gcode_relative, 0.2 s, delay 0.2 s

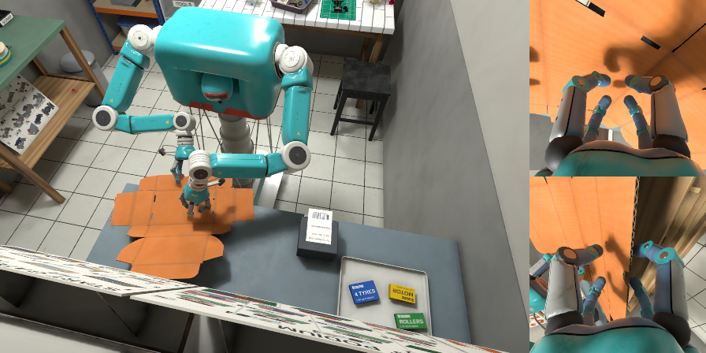R 400 -40 797, 77 22 -60, -60 56 -57, 54, tips 0 -34 123, 34 0 123, 0 34 123, -34 0 123. L 513 42 823, 23 -21 -95, 0 98 -22, 30, tips 0 22 123, 22 0 123, 0 -22 123, -22 0 123. Base. Camera 903 414 1747, -52 -16 -84, -26 96 -2

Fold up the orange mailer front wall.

T2 G91 G1 X0.0 Y0.0 Z0.0 A0.0 B0.0 C0.0 S30.1
